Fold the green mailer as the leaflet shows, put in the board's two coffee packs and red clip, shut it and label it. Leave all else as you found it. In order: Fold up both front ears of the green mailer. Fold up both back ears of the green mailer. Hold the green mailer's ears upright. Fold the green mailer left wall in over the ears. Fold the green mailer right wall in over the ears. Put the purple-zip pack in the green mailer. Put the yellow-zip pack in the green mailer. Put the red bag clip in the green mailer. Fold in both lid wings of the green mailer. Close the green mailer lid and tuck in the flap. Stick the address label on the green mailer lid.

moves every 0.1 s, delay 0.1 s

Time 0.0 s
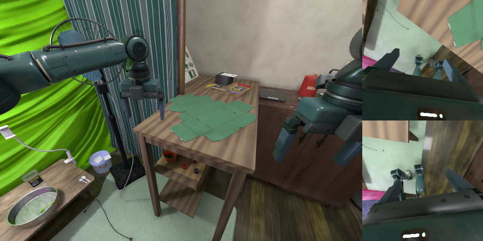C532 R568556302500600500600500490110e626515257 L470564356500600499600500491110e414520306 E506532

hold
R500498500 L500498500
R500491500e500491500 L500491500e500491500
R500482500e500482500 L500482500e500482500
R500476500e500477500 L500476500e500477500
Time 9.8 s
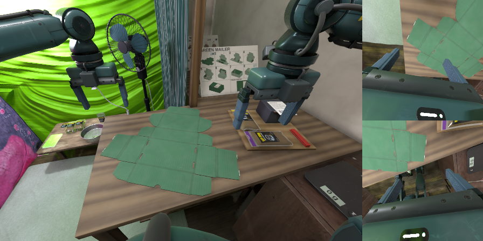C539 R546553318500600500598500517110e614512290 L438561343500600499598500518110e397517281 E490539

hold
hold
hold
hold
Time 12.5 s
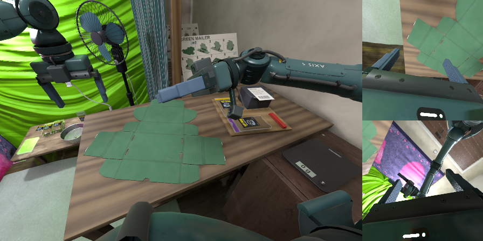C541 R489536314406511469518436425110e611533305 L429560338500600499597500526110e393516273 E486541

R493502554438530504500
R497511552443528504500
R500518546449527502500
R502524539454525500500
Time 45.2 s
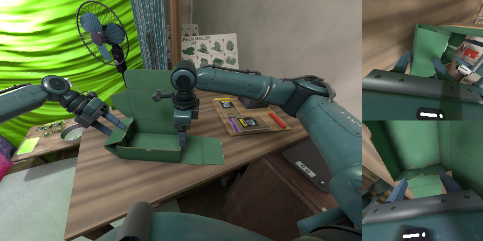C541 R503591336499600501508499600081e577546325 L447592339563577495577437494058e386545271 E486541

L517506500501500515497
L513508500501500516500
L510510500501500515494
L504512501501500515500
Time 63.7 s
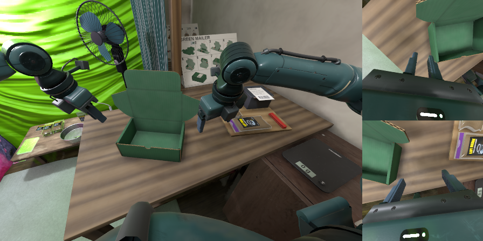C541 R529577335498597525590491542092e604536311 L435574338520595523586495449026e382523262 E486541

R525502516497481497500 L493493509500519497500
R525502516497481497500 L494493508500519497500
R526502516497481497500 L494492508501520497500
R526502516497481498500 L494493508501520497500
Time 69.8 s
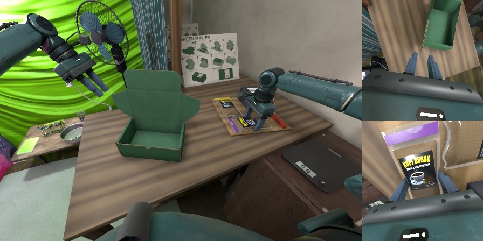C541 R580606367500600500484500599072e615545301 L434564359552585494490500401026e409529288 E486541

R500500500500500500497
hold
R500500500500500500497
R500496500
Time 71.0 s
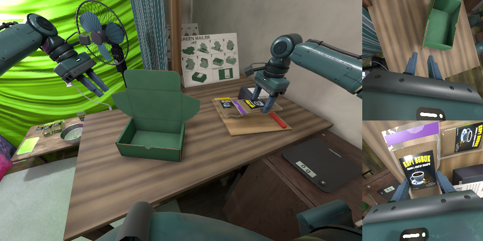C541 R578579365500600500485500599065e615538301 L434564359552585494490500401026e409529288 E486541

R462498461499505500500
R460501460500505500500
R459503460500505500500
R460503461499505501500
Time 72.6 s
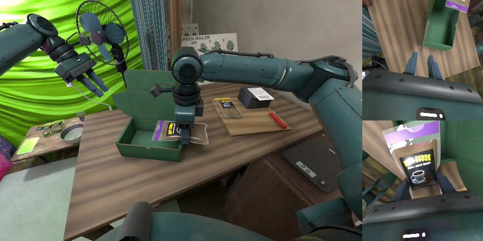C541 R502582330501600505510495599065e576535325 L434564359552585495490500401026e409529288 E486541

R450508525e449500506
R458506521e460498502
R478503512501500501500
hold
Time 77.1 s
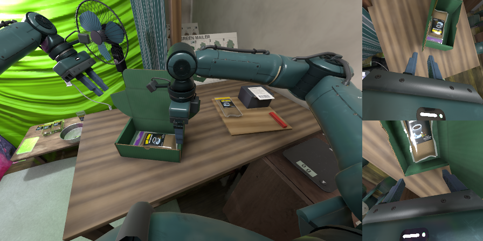C541 R504579332500600506516494599094e576534325 L434563359552585494490500401026e409528288 E486541

R535499526498517500500
R529500532499519500500
R527501533499520500500
R527500533499519500500
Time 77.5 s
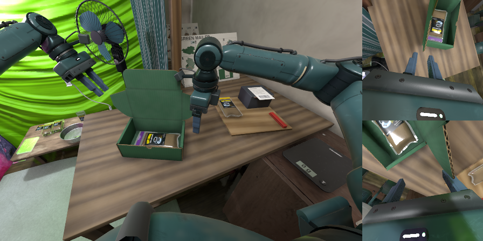C541 R519579342501600504540496592094e589534320 L434563359552585494490500401026e409528288 E486541

R527500533500519500500
R527500534500519500500e509497495
R526500533500519500500
R526500533500519500500
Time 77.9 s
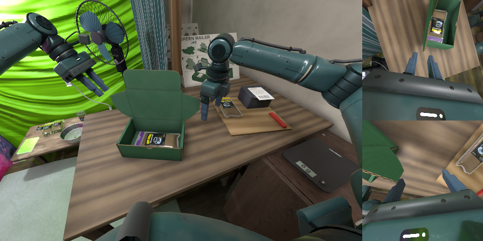C541 R530580357501600502564498577094e594535318 L434563359552585495490500401026e409529288 E486541

R526501533500519500500
R527502533500519501500
R526503533500519501500
R526504533500519500500
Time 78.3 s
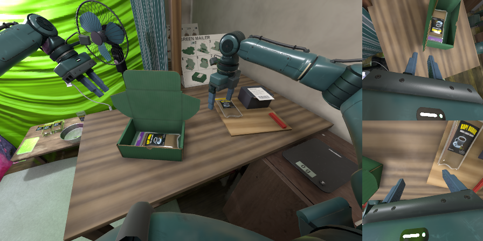C541 R542580371501600501583499556094e594536318 L434564359552585494490500401026e409529288 E486541

R526505533500519500500
R526506533500519500500
R526506534500519500500
R526506534500519500500
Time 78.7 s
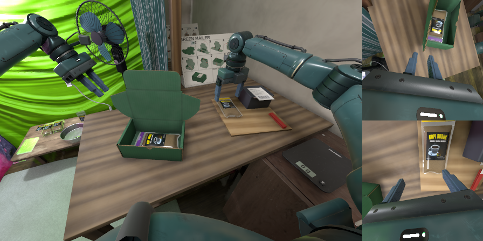C541 R553583385500600500595500531094e591537320 L434564359552585495490500401026e409529288 E486541

R524505532501518500500
R515503520501511500500
hold
hold
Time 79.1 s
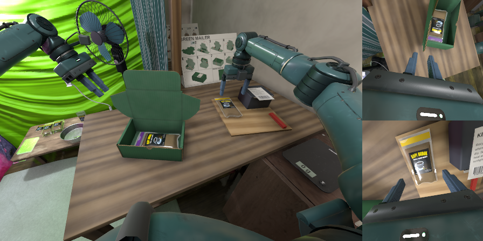C541 R561585395500600499599500510094e582537323 L434564359552585495490500401026e409529288 E486541

hold
R499518500e503504498
R498536500500499500500
R499544500
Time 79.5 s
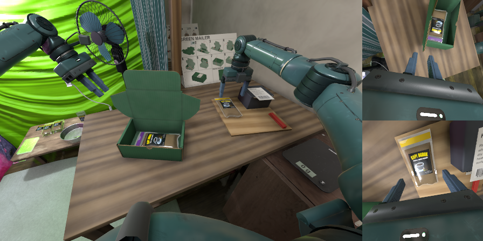C541 R561589395500600500599500511094e582537323 L434564360552585495490500401026e409529288 E486541

R499542500
R499532499
R499521500
R500510500
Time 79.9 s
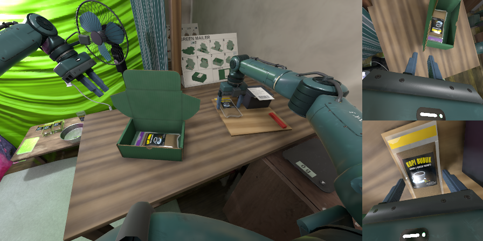C541 R560605395500600500599500511094e582545323 L434564359552585494490500401026e409529288 E486541

hold
hold
R500499500500500500483
hold
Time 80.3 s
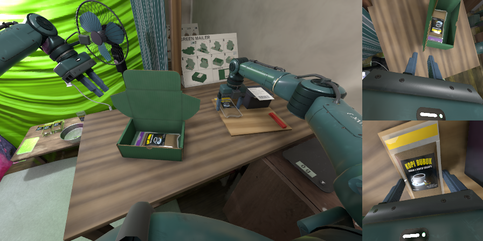C541 R560606395500600500599500511094e582546323 L434564359552585495490500401026e409529288 E486541

hold
hold
hold
hold
R500500500500500500497
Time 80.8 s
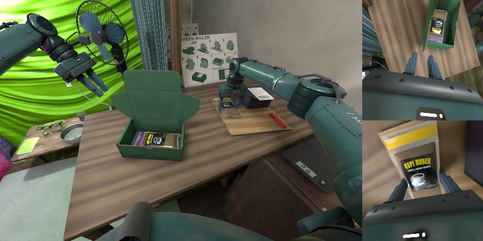C541 R560606395500600500599500511078e582546323 L434564359552585494490500401026e409529288 E486541

R500500500500500500496
hold
hold
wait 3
R500500500500500500503
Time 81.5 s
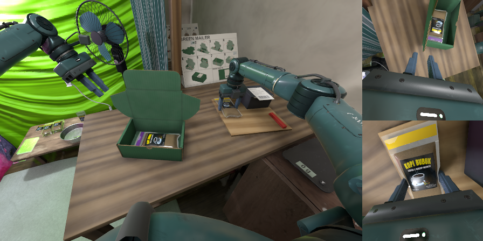C541 R560606395500600500599500511075e582546323 L434564359552585494490500401026e409529288 E486541

R500500500500500500497
R500500500500500500497
R500500500500500500497
hold
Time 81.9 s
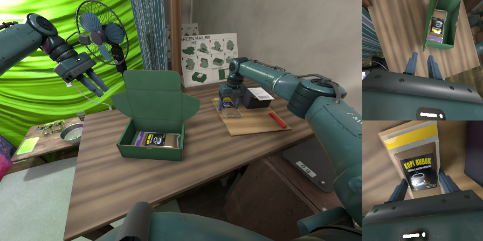C541 R560606395500600500599500511076e582546323 L434564359552585494490500401026e409529288 E486541

hold
R500500500500500500497
hold
R500500500500500500497
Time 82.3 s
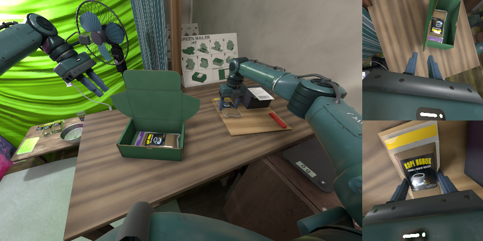C541 R560606395500600500599500511070e582546323 L434564359552585494490500401026e409529288 E486541

hold
R500500500500500500497
R500495500
R500486500
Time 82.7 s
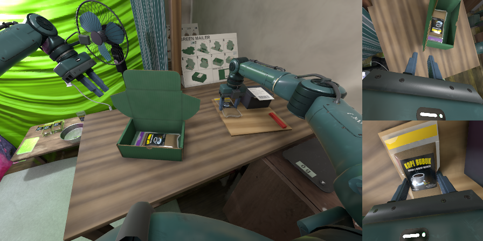C541 R560606395500600500599500512066e582546323 L434564359552585494490500401026e409529288 E486541

R500471500
R500456500
R499447499500499500500
R498446495500498500500e502473499
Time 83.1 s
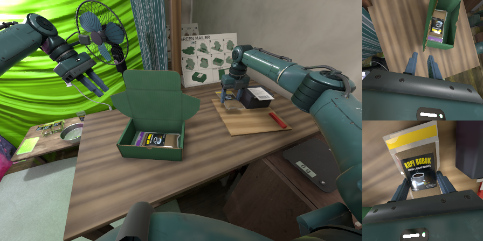C541 R560592395500600500599500512066e582541323 L434564359552585494490500401026e409529288 E486541

R494456484500493500500
R489473468500487500500
R486489457499483500500
R484497453499481500500
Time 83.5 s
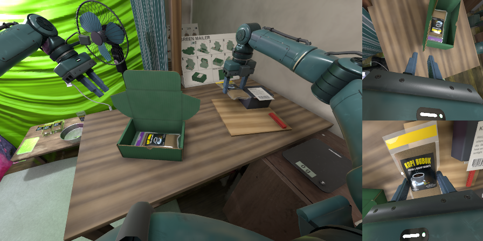C541 R557577386500600500597500525066e589534320 L434564359552585494490500401026e409529288 E486541

R483501453499480500500
R483503452499480500500
R484503452499481501500e520502486
R483502453499481501500e517499487
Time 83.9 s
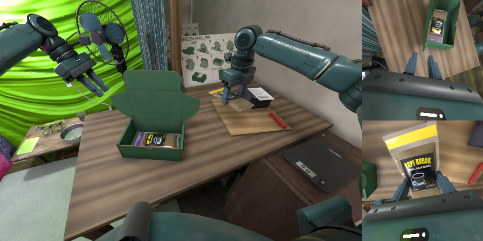C541 R550577366501600500586499551066e601535314 L434564359552585494490500401026e409529288 E486541

R483502453499481501500
R483502453499481500500
R483502454499480500500
R483502453499480500500
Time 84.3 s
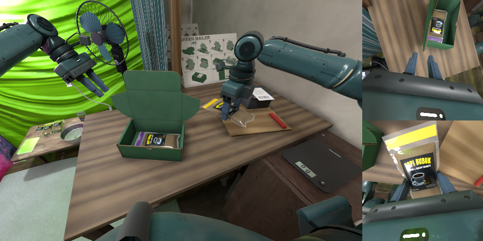C541 R544577346501600501569499573066e607535309 L434564359552585494490500401026e409529288 E486541

R482502455499481500500
R480502457499481500500
R472503467500481500500
R462504483501482500500e474496521
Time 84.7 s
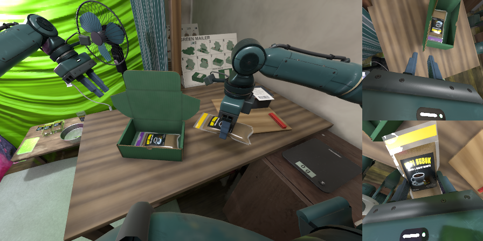C541 R536578328501600501545499589066e607536308 L434564359552585494490500401026e409529288 E486541

R453505497501483500500e460496528
R448505506502484500500e452498529
R446507511502486500500e450498526
R446507516502489500500
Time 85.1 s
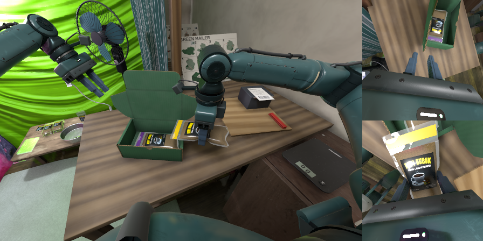C541 R516580327501600503522496597066e592535319 L434564359552585494490500401026e409529288 E486541

R447506518502492500500
R448507520502494500500
R449507522501495500500
R450507523501495500500
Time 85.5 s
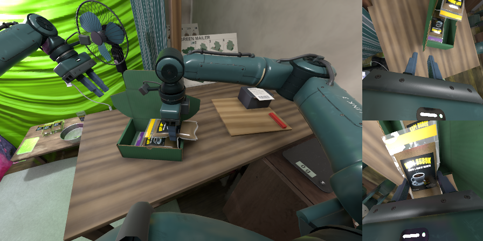C541 R493583334501600506511494599066e570535326 L434564359552585495490500401026e409529288 E486541

R461506517
R480503509501499501500
R496500503501500501500
R501499501
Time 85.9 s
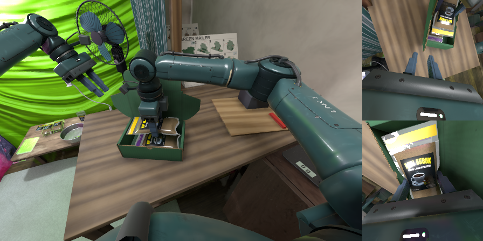C541 R480585340501600506507494600066e554536328 L434564359552585495490500401026e409529288 E486541

hold
hold
hold
hold
hold
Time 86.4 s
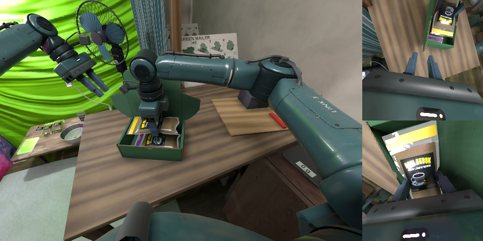C541 R480585340501600507507493600066e554536328 L434564359552585494490500401026e409529288 E486541

hold
hold
hold
hold
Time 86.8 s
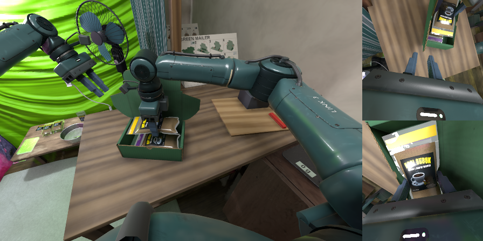C541 R480585340501600507507493600066e554536328 L434564359552585494490500401026e409529288 E486541

hold
hold
R500512500
R500523500
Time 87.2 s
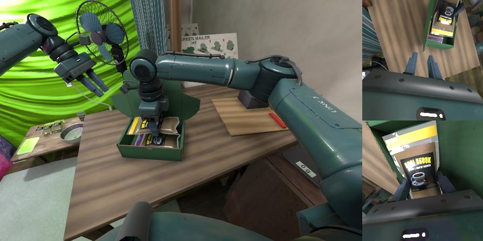C541 R480585340501600507507493600066e554536328 L434564359552585494490500401026e409529288 E486541

R500529500e501512501
R500527500e501510500
R500524499
R500520500
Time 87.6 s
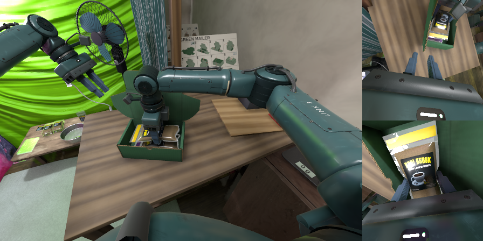C541 R480596340501600507507493600066e555541328 L434564360552585495490500401026e409529288 E486541

R500513500
R500508500500500500516
R500503500
R500501500
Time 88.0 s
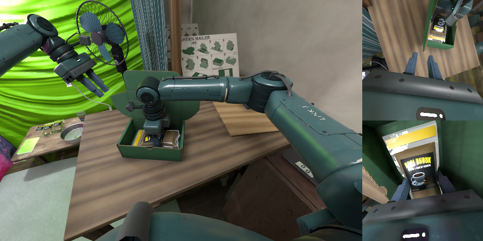C541 R480602340501600507507493600067e554544328 L434564359552585494490500401026e409529288 E486541

hold
hold
hold
hold
R500489500
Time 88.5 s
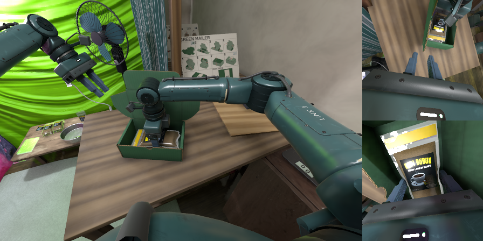C541 R480602340501600507507493600082e554544328 L434564359552585494490500401026e409529288 E486541

R500477500500500500460
R503463497501500500460
R509457492501500500460
R525463488500500500466e525479498
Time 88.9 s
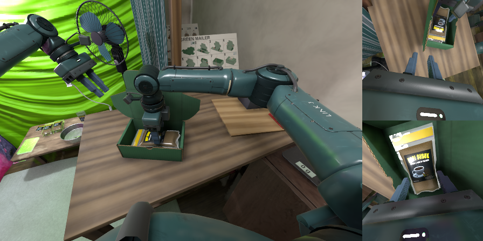C541 R481591339501600508507492599065e555540328 L434564359552585494490500401026e409529288 E486541

R541477484
R551487482498500500500
R553491484498501500500
R554494491498506500500
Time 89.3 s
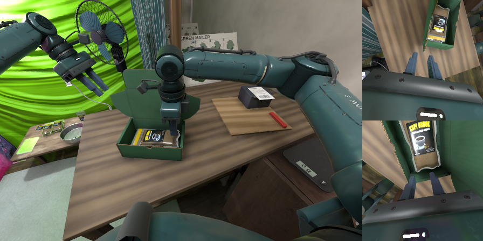C541 R498581332500600507507493600036e570533326 L434563359552585494490500401026e409528288 E486541

R554496500498510500500
R554499510498514500500
R552500517499517500500e544501477
R551500521499519500500e537500477
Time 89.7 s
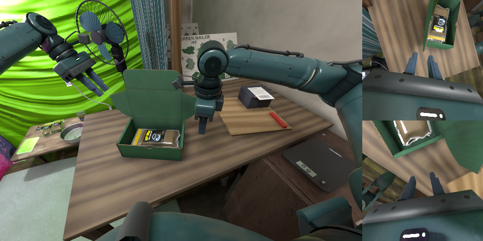C541 R521579334500600505523495597036e592535319 L434563359552585494490500401026e409529288 E486541

R550499522499519500500e535502476
R551500521499519500500e530502476
R551500521500519500500
R550500521500519500500
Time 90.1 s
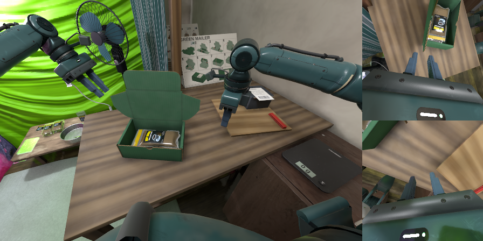C541 R543580343501600503549497587036e607536309 L434564359552585494490500401026e409529288 E486541

R550500521500519500500
R550500521499519500500
R551501522499519500500
R551502522500519500500
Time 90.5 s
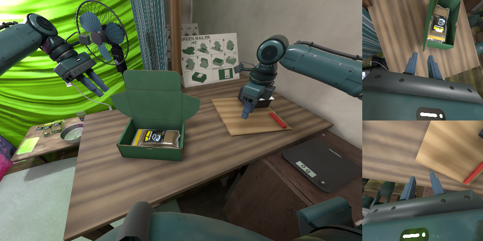C541 R564580352501600502572498570036e616537300 L434564359552585495490500401026e409529288 E486541

R551504522500519500500
R550505521500519500500
R550505521500519500500e503499495
R550505521500519500500e501497498
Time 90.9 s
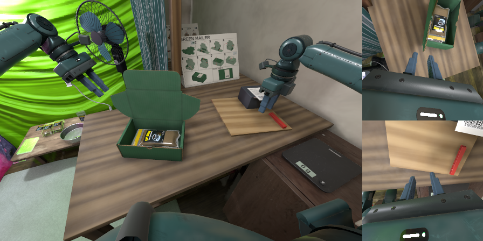C541 R586581362501600501588499547036e619538296 L434564359552585495490500401026e409529288 E486541

R550505522500519500500
R550506522500519500500
R546506520500518500500
R529504513500511500500
